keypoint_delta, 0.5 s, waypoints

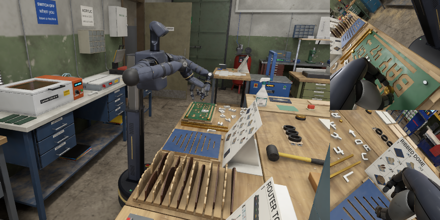R 206 382 1358, 0 100 0, 100 0 1, 19, tips 15 23 125, 15 71 125, 6 44 74, -10 40 66, -21 39 59. L 357 577 2032, -1 100 -4, 47 4 88, 9, tips 15 -28 124, 16 -59 125, 7 -45 62, -10 -43 56, -22 -42 51. Base. Camera 653, 1 32 95, 100 -2 0

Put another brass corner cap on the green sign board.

R500500501496501500505501500t500499499i500500500m500500500r500499499l500500500 L444516547496499492498500512t501488497i502512496m500500500r500500500l500500500 B500500500
